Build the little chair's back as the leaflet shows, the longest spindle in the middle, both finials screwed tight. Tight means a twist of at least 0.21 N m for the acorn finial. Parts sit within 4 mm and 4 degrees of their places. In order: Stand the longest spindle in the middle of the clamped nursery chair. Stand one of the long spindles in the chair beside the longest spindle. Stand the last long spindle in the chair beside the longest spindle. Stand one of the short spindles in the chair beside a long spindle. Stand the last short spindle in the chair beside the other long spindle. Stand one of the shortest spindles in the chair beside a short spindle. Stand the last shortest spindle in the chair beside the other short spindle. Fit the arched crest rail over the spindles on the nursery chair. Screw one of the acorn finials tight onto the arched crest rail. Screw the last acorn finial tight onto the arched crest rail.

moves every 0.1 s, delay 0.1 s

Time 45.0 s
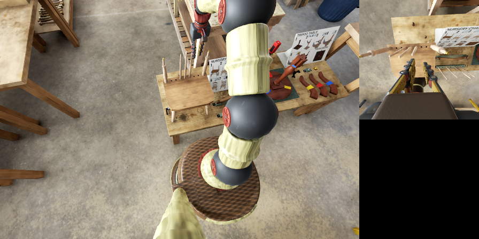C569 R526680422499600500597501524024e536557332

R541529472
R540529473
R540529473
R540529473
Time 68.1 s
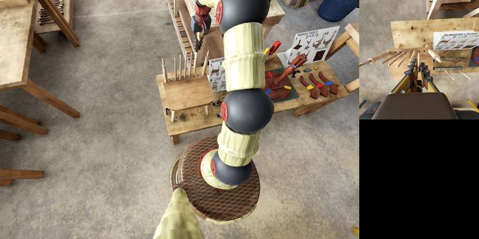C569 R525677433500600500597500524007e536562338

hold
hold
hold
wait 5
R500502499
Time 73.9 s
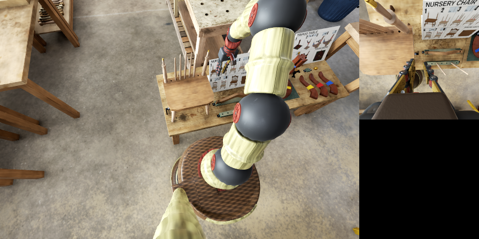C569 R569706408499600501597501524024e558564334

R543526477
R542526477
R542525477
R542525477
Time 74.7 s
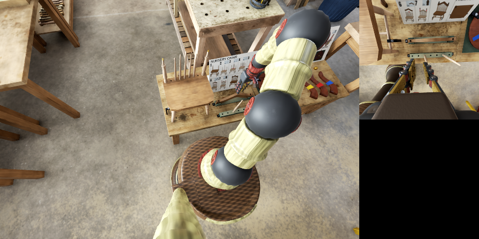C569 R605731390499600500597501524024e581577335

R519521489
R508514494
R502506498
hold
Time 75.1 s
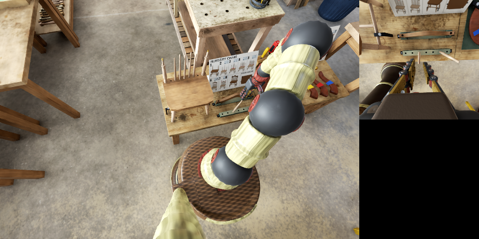C569 R612739387499600500597501524024e585582336

hold
R500497499
hold
hold
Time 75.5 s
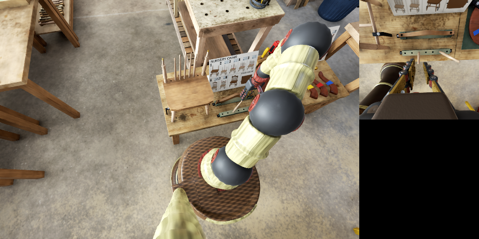C569 R613740387500600500597500524024e585583336

hold
R498498500
hold
R499498499
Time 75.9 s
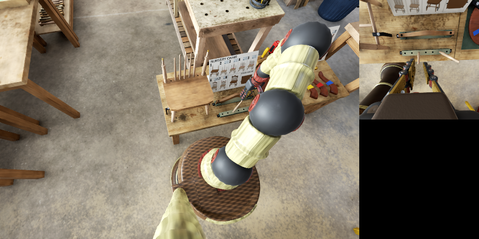C569 R612740387500600500597500524024e585583336

hold
hold
R499504498
R498512498499499500500
R498522497
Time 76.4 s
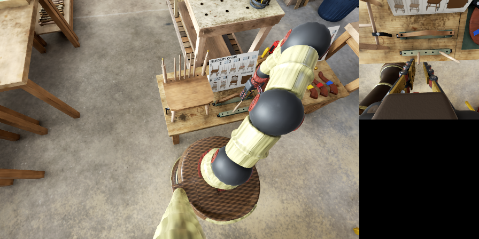C569 R613741387500600500597500524024e585583336

R498528498
R499525498
R499516499
R499506499
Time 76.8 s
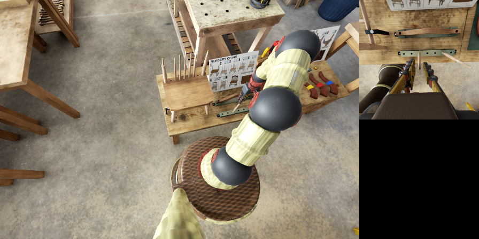C569 R612752386500600499597501525024e587592340

R499501498
hold
R500498499501500500484
hold
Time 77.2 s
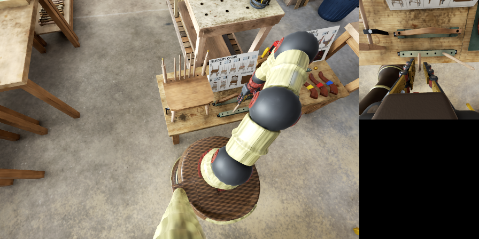C569 R612754386500600500597500525024e588593341

R499498499
hold
hold
hold
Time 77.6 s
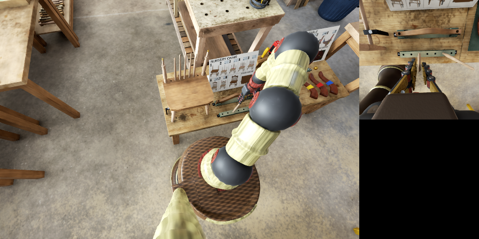C569 R612754386500600500597500525008e588593340

hold
R500498499500500500497
hold
hold
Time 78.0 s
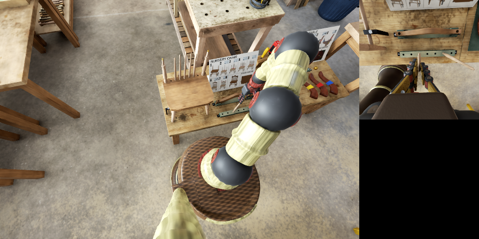C569 R612754386500600500597500525007e588593340

hold
hold
R499492499
R499484499
R499470500
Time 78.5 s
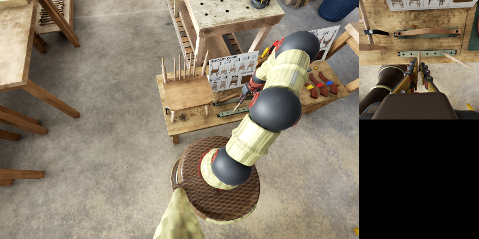C569 R612752386500600500597500525007e587593340

R499458502
R498450508
R496447513
R495446517
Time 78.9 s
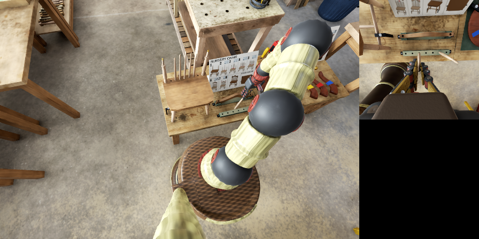C569 R611735389500600501597500525007e584581336

R495446518499500500500
R494447518
R492447517
R488447516
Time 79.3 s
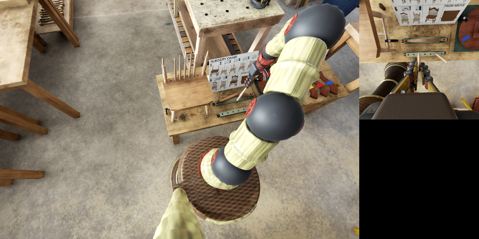C569 R609712396500600500597500525007e578569331

R484448516
R478452515
R472454514
R465459511
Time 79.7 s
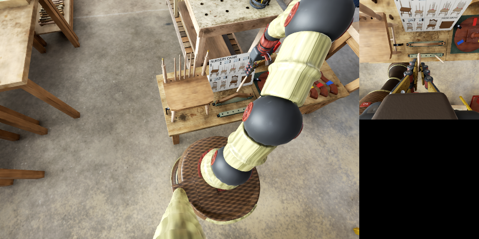C569 R601691403500600500597500525007e571559327

R459463508
R454470505
R451476504
R448483501
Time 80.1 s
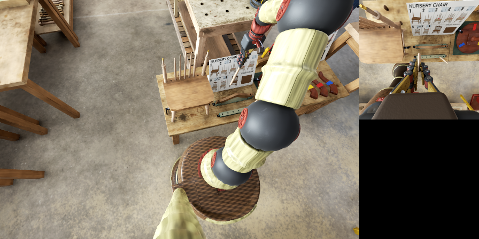C569 R584677407500600500597500525007e562551322

R446488499
R445493497
R445496496
R445500495
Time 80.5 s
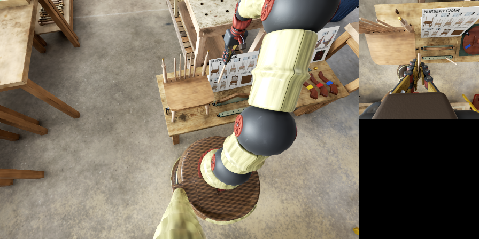C569 R558673406501600500597500525007e549547318

R445501495
R445501494
R445501494
R446501496
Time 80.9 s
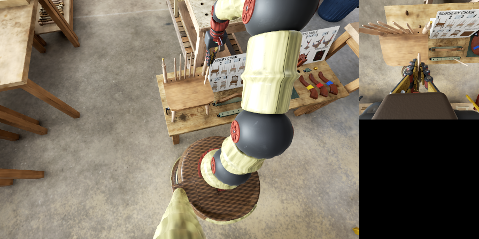C569 R535674404501600500597499525007e540546317

R446502497
R446503500
R446503503
R447504507
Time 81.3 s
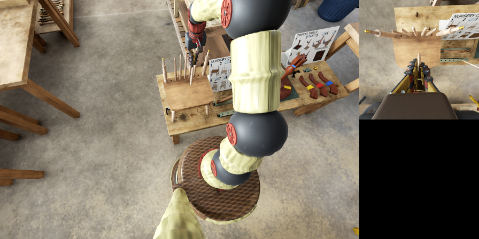C569 R514675404501600500597499525007e533547318

R448504512
R452506519
R456506526
R465507531
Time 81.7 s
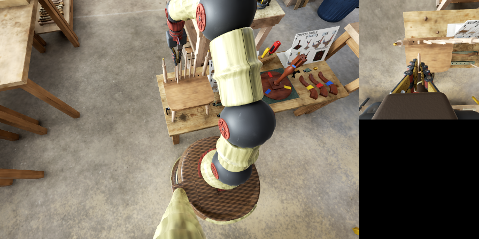C569 R490679411501600499597499525007e521555327

R475507533
R487505526
R495502517
R500499507
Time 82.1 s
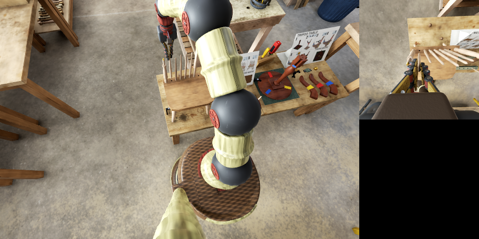C569 R483681421500600499597500525007e517563333

R501498501
hold
hold
hold
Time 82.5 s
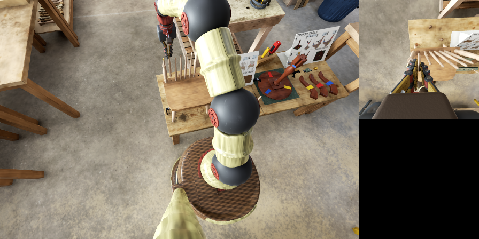C569 R482681423500600500597500525007e516564335

hold
R503498499
R504499499
hold
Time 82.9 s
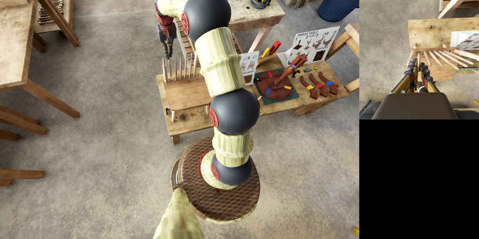C569 R482682423500600500597500525007e516564335

hold
hold
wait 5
R501502499
R502508499
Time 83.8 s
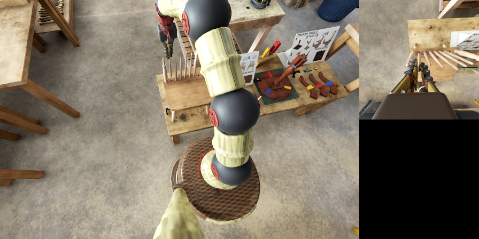C569 R483682423500600500597500525007e516564335

R502516499
R503520500
R502520499
R502516499
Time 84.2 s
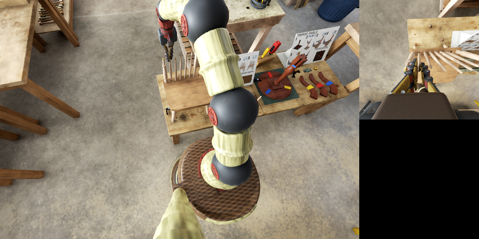C569 R483688423500600499597500525007e515567337

R501512499
R502510499
R501509499
R501507499
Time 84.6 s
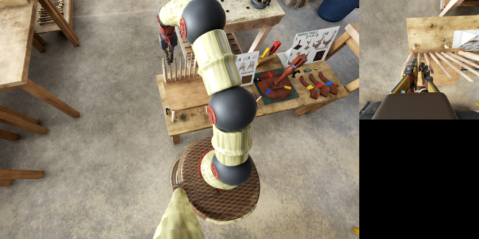C569 R483695423500600500597500525007e515570339

R501504498
R502501498
hold
hold
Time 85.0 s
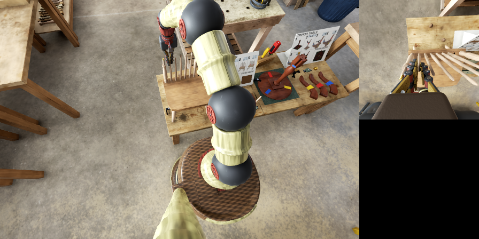C569 R483697424500600500597500525007e514571340

R502501498500501500509
hold
R501501498
hold
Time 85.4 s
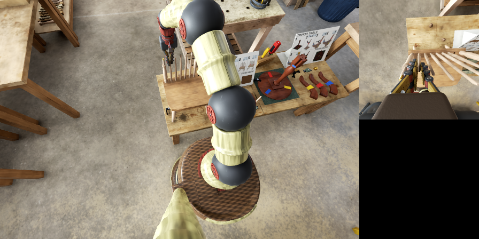C569 R483697423500600500597500524010e515571340

hold
hold
hold
hold
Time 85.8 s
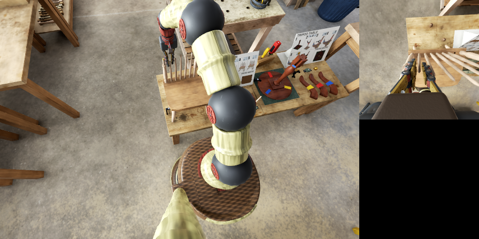C569 R483697423500600500597500524016e515571340

hold
hold
hold
hold
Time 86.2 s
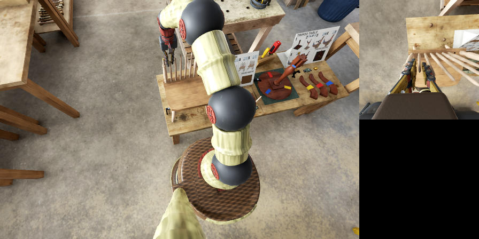C569 R483698423500600500597500524016e515571340

hold
hold
R502492499
R502484499
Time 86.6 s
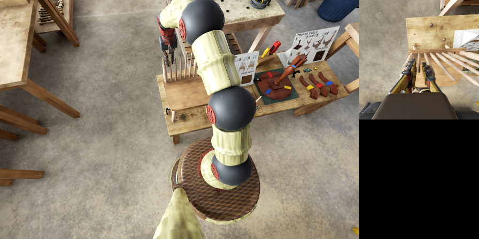C569 R483697423500600500597500524016e515571340

R501472499
R501466498
R502471496
R506484492500500500508
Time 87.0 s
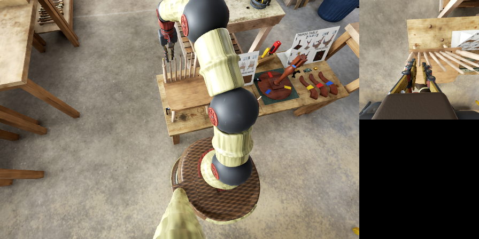C569 R483686423500600500597500524016e516566337

R517497488
R529505486
R542510486
R550512487
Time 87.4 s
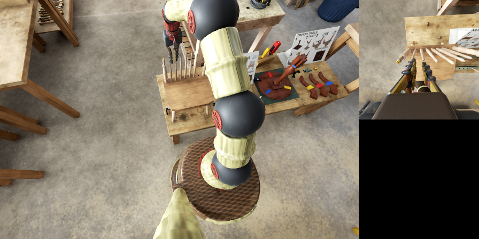C569 R494687418500600500597500524022e522561333

R554514488
R554514489
R554515491
R554515491
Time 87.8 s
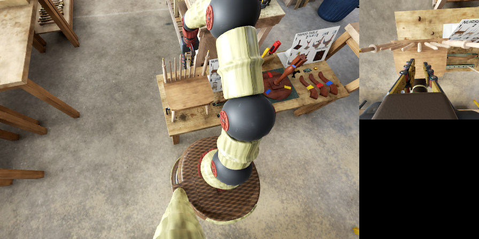C569 R514693414499600500597501524024e529559332

R554515491
R554514491
R553514490
R553514490
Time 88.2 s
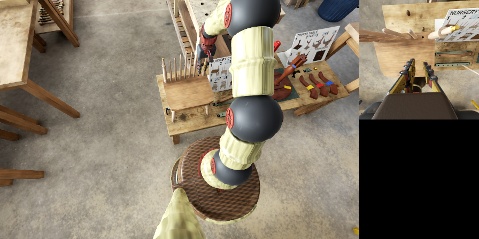C569 R536700411499600500597501524024e539560333

R553514490
R553515491
R553515491
R553515491
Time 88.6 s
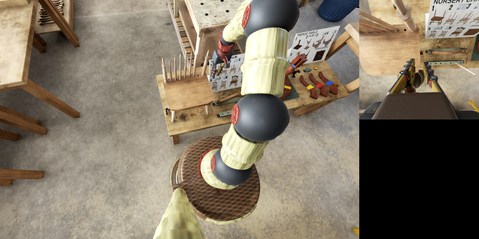C569 R559707408499600500597501524024e551563334

R553514490
R552514490
R552514491
R552515491
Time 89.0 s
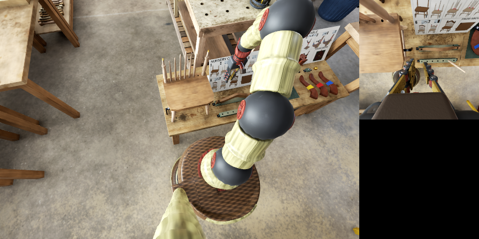C569 R582714405499600500597501524024e563567335

R552515491
R552514490
R551514490
R551514491
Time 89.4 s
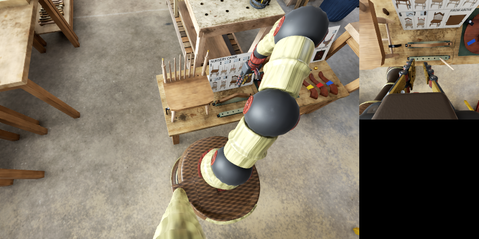C569 R604721401499600500597501524024e575573336

R552514491
R552514491
R551515491
R550516491
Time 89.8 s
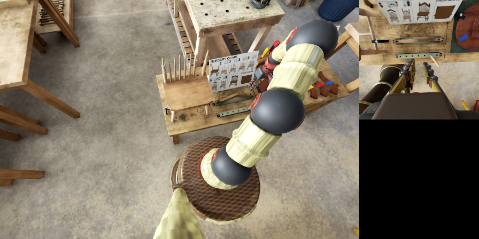C569 R627728398499600500597501524024e588581336

R546518491
R540519493
R526516495
R512512497
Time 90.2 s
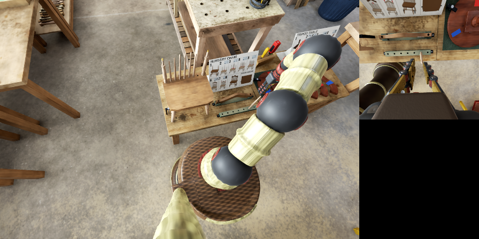C569 R645737395499600500597501524024e600592336

R503505499
hold
hold
hold
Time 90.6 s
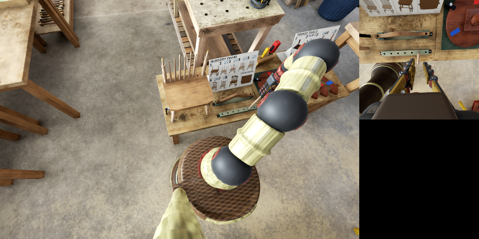C569 R647740395500600500597500524024e602596336

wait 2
R498498499
R497498498
R497498498
hold
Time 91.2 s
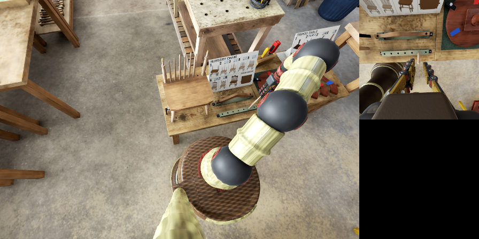C569 R647740395500600500597500524024e602595336

hold
R499504499
R498512499
R498522498
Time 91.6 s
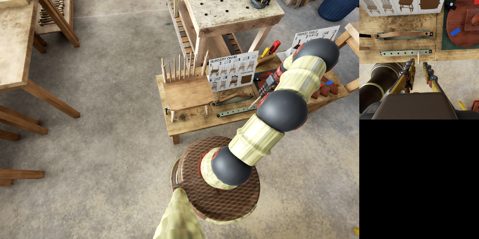C569 R647740395500600500597500524024e602596337

R498528498
R499524498
R499516499
R500506499
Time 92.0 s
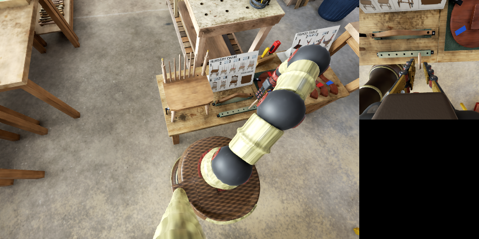C569 R646751395500600500597501524024e604604339

hold
hold
R499498499501500500484
hold
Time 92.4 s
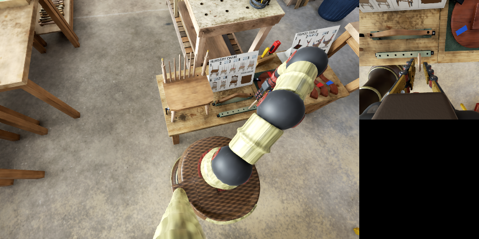C569 R646753395500600500597500524024e604606339

hold
hold
hold
hold
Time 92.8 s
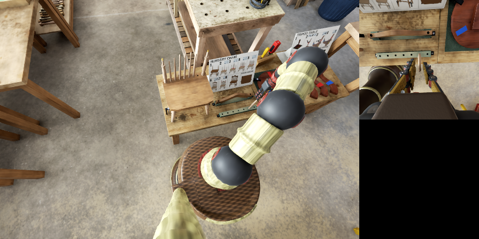C569 R646754395500600501597500524019e604606339

hold
R499498499500500500497
hold
hold
